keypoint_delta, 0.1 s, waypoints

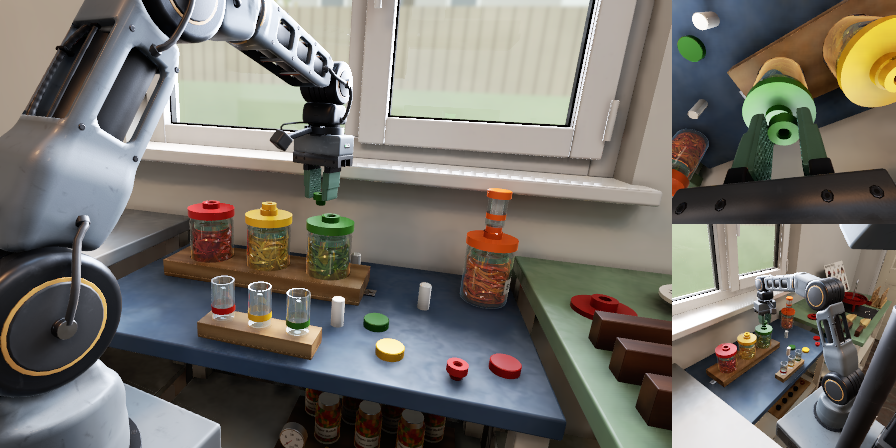R -19 144 734, 0 100 -1, -86 0 52, 26. Base. Camera 338, 1 27 96, 100 -5 0

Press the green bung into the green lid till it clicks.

R518504511491500507512500494 B499500500
